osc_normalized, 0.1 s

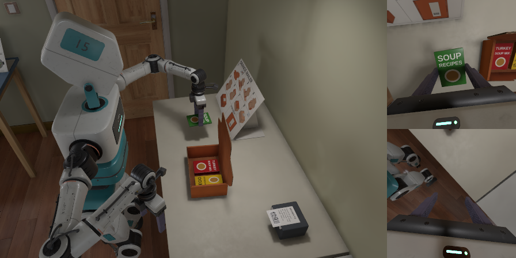R 279 -340 178, 0 0 -100, 71 -71 0, 89. L 484 274 140, 0 0 -100, 17 -99 0, 84. Base. Camera 424 -929 1156, 2 74 -67, 100 -4 -2

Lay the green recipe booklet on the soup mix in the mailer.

[0.000, 0.000, 0.000, 0.000, 0.000, 0.000, -0.39, -0.008, -0.148, -0.006, -0.001, 0.002, -0.025, -0.26, 0.000, 0.000, 0.000]
